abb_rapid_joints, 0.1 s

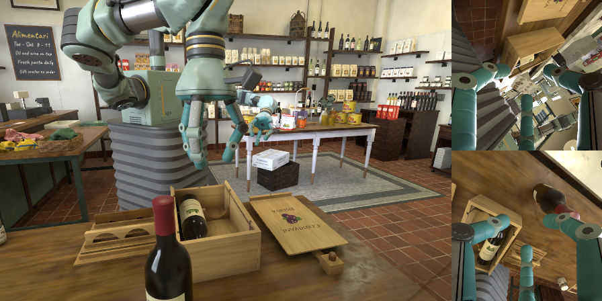R joints 118 45 -118 57 -112 113 -76, 586 -462 1170, 5 -8 -100, -69 -73 3, 50, tips 0 -33 146, 28 16 147, -28 16 147. L joints 62 75 -71 120 -71 54 8, 406 200 1051, 14 -81 -57, 98 3 19, 50, tips 0 33 147, 28 -17 146, -28 -16 147. Torso joints 431. Base. Camera 801 -772 1282, -48 83 -27, 87 50 0
T_ROB_R: MoveAbsJ [118.0,44.7,-117.8,56.9,-111.8,112.9,-75.6], vmax, fine, tool0;
T_ROB_R: g_MoveTo 49.8;
T_ROB_R: Set_thumb [0.0,-33.3,146.4];
T_ROB_R: Set_index [28.4,16.3,146.9];
T_ROB_R: Set_middle [-28.4,16.1,146.5];
T_ROB_L: MoveAbsJ [62.2,75.4,-70.8,120.5,-71.5,53.5,7.5], vmax, fine, tool0;
T_ROB_L: g_MoveTo 49.7;
T_ROB_L: Set_thumb [0.0,33.0,146.5];
T_ROB_L: Set_index [28.3,-16.7,146.3];
T_ROB_L: Set_middle [-28.4,-16.2,146.6];
Set_torso [430.7];
Set_base [0.0,0.0,0.0];

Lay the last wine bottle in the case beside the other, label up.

T_ROB_R: MoveAbsJ [116.9,46.3,-120.0,46.1,-110.4,115.2,-83.5], vmax, fine, tool0;
T_ROB_R: Set_index [28.2,16.1,146.8];
T_ROB_R: Set_middle [-28.9,16.1,146.5];
T_ROB_L: MoveAbsJ [62.2,75.3,-70.8,120.4,-71.5,53.6,7.5], vmax, fine, tool0;
T_ROB_L: g_MoveTo 49.9;
T_ROB_L: Set_thumb [0.0,33.1,146.5];
T_ROB_L: Set_index [28.4,-16.8,146.3];
T_ROB_L: Set_middle [-28.2,-16.2,146.9];
Set_base [-0.1,0.0,0.0];
